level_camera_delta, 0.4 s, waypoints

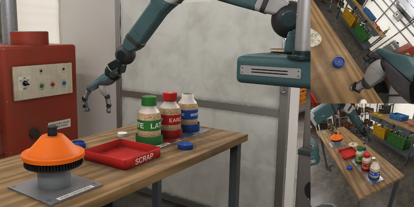R -219 293 1537, 0 100 0, -94 0 35, 76, tips 15 1 124, 21 92 125, 4 93 126. Camera 430, 0 17 98, 100 0 0

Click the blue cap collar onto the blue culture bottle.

R429587448500489500499t500500499i500500500m500500500
